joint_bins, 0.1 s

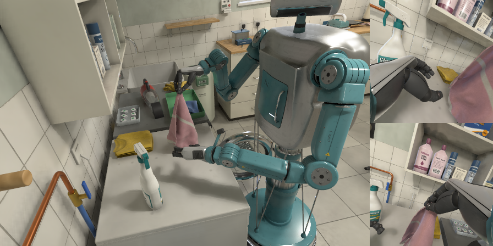R joints 34 13 -29 136 -2 -90 53, 496 -91 1162, 53 36 -77, 85 -23 48, 0, tips 13 44 124, 22 48 125, 3 49 127. L joints 16 21 -29 99 40 -24 52, 522 44 964, 23 -88 -42, -97 -19 -14, 50, tips 15 -15 124, 21 -79 125, 4 -80 126. Torso joints 377. Base. Camera 584 782 1555, -9 -84 -53, -98 17 -10

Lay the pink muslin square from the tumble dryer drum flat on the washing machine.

128 128 128 128 128 128 128 0 128 128 128 128 128 128 128 128 128 125 119 132 124 124 130 132 133 128 128 128 128 128 128 128 128 128 128 128 128 128
